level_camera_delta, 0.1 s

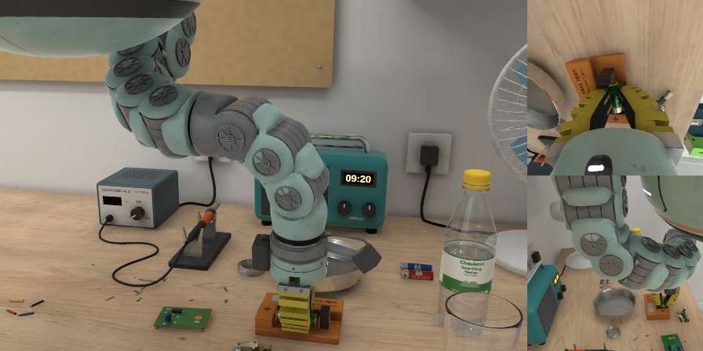R 46 360 627, 3 98 18, -21 18 -96, 10. Camera 393, 0 27 96, 100 0 0

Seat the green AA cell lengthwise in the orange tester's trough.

R500500500500500500515
